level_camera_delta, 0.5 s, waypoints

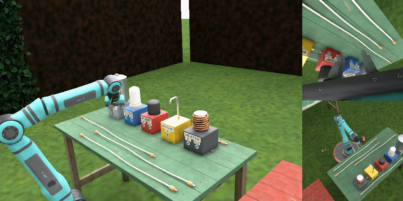R -251 612 1552, -3 91 42, -100 1 -7, 40. Camera 882, -2 33 94, 100 7 0

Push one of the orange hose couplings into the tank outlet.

R336605619528453509500
